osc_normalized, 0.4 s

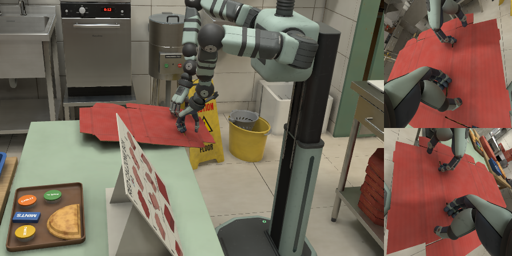R 378 -198 876, -14 -13 -98, 74 64 -19, 38, tips 12 13 104, 18 63 105, 4 64 105, -10 66 102. L 373 -36 877, -15 13 -98, -76 62 20, 41, tips 13 -13 104, 18 -67 106, 3 -66 105, -10 -67 102. Base. Camera 720 1544 1674, -20 -88 -44, -98 19 5

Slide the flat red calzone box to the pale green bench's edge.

[-0.022, -0.126, 0.210, 0.097, -0.065, 0.068, 0.02, 0.000, 0.000, 0.000, 0.001, 0.019, -0.001, 0.000, 0.000, 0.000, 0.000, 0.000, 0.000, -0.016, 0.026, 0.207, -0.104, -0.067, -0.104, -0.06, 0.000, 0.000, 0.000, 0.000, 0.003, -0.001, 0.000, 0.000, 0.000, 0.000, 0.000, 0.000, 0.000, 0.000, 0.000]
